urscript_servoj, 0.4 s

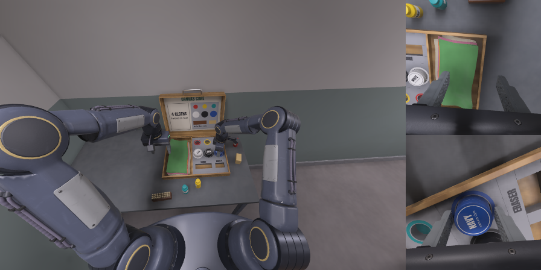R joints 1 60 11 81 -41 48 -38, 549 -136 44, 0 0 -100, -95 31 0, 61. L joints -20 23 -12 105 -18 56 20, 436 180 233, 1 1 -100, 0 100 1, 69. Torso joints 570. Base. Head -3 49. Camera 52 -4 781, 66 -3 -75, -5 -100 0
servoj([0.0253, 1.0502, 0.1833, 1.4194, -0.7122, 0.8397, -0.6648]) # right
rq_move(114) # right
servoj([-0.3536, 0.4070, -0.2170, 1.8300, -0.3222, 0.9848, 0.3409]) # left
rq_move(96) # left
set_torso([0.570])
set_base([0.000, 0.000, 0.0000])
set_head([-0.0494, 0.8505])

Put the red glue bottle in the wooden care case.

servoj([0.0163, 0.9918, 0.2014, 1.4314, -0.6893, 0.8894, -0.6767]) # right
set_head([-0.0473, 0.8510])
